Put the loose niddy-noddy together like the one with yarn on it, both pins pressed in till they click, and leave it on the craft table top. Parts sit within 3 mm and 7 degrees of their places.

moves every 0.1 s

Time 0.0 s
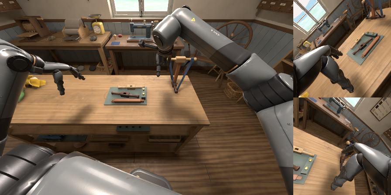C548 R520573373500600501530500595096t517487622i529606624m506607625r482607621e581545293 L410577344500600501470501405096t517513622i529394623m506393625r482393621e384586254

hold
R500497500 L500497500
R500490500e500491500 L500491500e500491500
R500482500e500482500 L500482500e500482500
R500476499e500477500 L500476499e500477501
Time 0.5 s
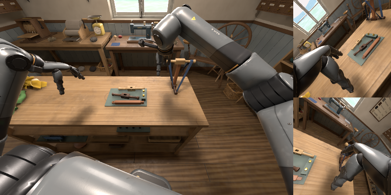C548 R520572373500600501530500595096t517487622i529606624m506607625r482607621e581545293 L410576344500600501470501405096t517513622i529394623m506393625r482393621e384586255

R501475499e500477500 L500474499e499477502
R501476500e500478500 L500476500e499478501
R500479500e500479500 L500479500e500480500
R500483500e500481500 L500483500e501482499
R500489500e501486500 L500489500e501485496
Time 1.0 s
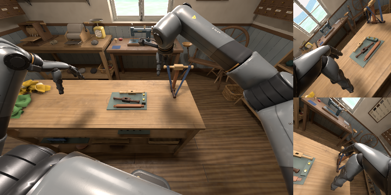C548 R520571373500600501530500595096t517487622i529606624m506607625r482607621e581544293 L410576344500600501470501405096t517513622i529394623m506393625r482393621e384586255

hold
hold
L501500500
hold
hold
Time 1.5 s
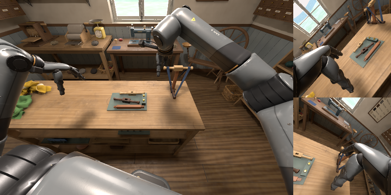C548 R520573373500600500530500595096t517487622i529606623m506607625r482607621e581545293 L410577344500600501470501405096t517513622i529394623m506393625r482393621e384586254

B500500502
B501500510
B502500523
R499500500 L498500500 B502500536
R497500500 B503500547
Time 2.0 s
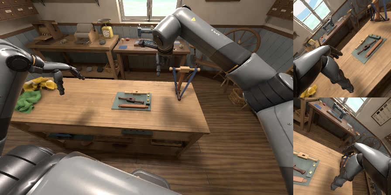C548 R520573373499600501530500595096t517487622i529606624m506607625r482607621e582545291 L410577344500600501470501405096t517513622i529394623m506393625r482393621e384586256

B504500557
L499500499 B505500565
R499500500 L499500499 B505500570
B506500574
B506500577
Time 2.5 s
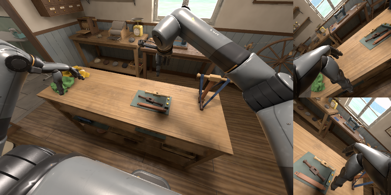C548 R520573373500600501530500595096t517487622i529606623m506607625r482607621e582545290 L410577344500600501470501405096t517513622i529394623m506393625r482393621e385586257

B506500578
B505500576
B505500572
B505500566
B505500558
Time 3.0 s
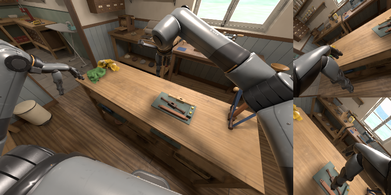C548 R520573373500600501530500595096t517487622i529606624m506607625r482607621e582545291 L410577344501600501470501405096t517513622i529394623m506393625r482393621e385586256

B504500549
R502500500 L502499500 B503500538
L502499500 B502500526
R502499499 B501500513
R503500499 L502500500
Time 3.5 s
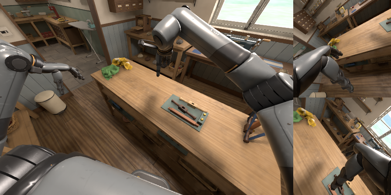C548 R520572373500600501530499595096t517487622i529606623m506607625r482607621e581545293 L410577344501600501470501405096t517513622i529394623m506393625r482393621e384586254

hold
hold
hold
R499499500
hold
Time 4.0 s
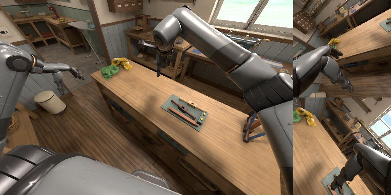C548 R520573373500600501530500595096t517487622i529606623m506607625r482607621e581545293 L410577344500600501470501405096t517513622i529394623m506393625r482393621e384586254

L500499500
hold
hold
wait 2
R498502500500500502500
R496505501501500506500
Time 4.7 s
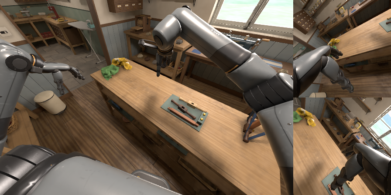C548 R520573373499600501530500595096t517487622i529606624m506607625r482607621e581545293 L410577344500600501470501405096t517513622i529394623m506393625r482393621e384586254

R494509502502501511500e508506498
R492511503502502516500e512506495
R489513503502503521500e514511494
R486514501501504525500e517513492
R485514500500506530500e519515490
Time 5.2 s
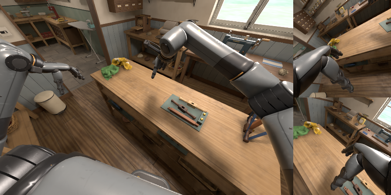C548 R513579374467594504533507594096t517487622i529606623m506607625r482607621e587550290 L410576344500600501470501405096t517513622i529394623m506393625r482393621e384586255

R485511499499508534500e522517487
R486508497498510538500e521520486
R489504496496512542500e523520483
R495500496493514546500e524521480
R503496497490516548500e523522478
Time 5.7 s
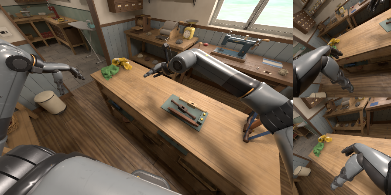C548 R505581373414549513535538586096t517487622i529606623m506607625r482607621e599560282 L410577344500600501470501405096t517513622i529394623m506393625r482393621e384586254

R512493499489519550500e523520476
R522492500487521550500e522519474
R533494501486522551500e521519472
R544497503486523550500e520517471
R553502503486523549500e517515471
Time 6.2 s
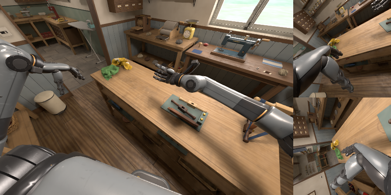C548 R519574375417470547507578562096t517487622i529606623m506607625r482607621e610570268 L410577344500600501470501405096t517513622i529394623m506393625r482393621e384586254

R559507501487524547500e516514471
R563514500488524543500e513513472
R563518496490524540500e511510474
R561520492492523536500e510507476
R558524490493521531500e509506478
